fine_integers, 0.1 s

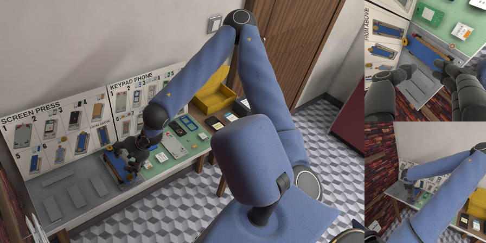R 635 -21 107, 47 17 -87, -80 -33 -50, 36, tips 0 -30 177, 15 28 178, -15 29 178. Base. Camera -37 348 1057, 51 -52 -69, -64 -76 9
63516,-2138,10677,-22260,15070,-4140,3645,0,-3042,17654,1517,2834,17802,-1517,2873,17844,0,0,0

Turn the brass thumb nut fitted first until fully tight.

61890,-1898,10203,-26079,10951,-4034,3675,0,-3069,17652,1517,2799,17763,-1517,2879,17839,-3,-1,2
